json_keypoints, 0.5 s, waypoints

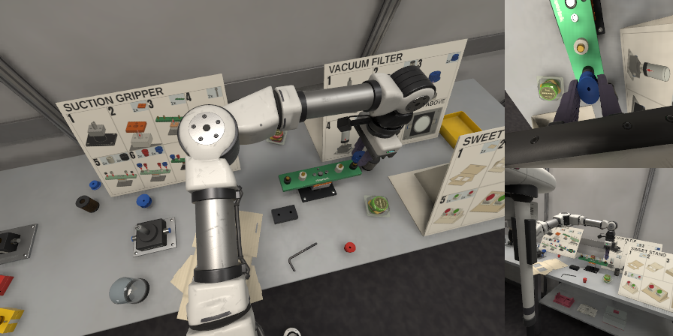R 612 -387 137, 0 0 -100, 100 0 0, 25. Base. Camera 354 -57 655, 49 -7 -87, -21 -98 -4
{"arm": {"points": [612.0, -387.7, 256.9, 589.3, -387.3, 137.0, 634.2, -387.1, 136.9]}, "base": [0.0, 0.0, 0.000]}

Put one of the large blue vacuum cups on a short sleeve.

{"arm": {"points": [610.6, -388.4, 250.0, 588.9, -387.1, 129.9, 632.7, -386.6, 130.0]}, "base": [0.0, -0.1, 0.000]}
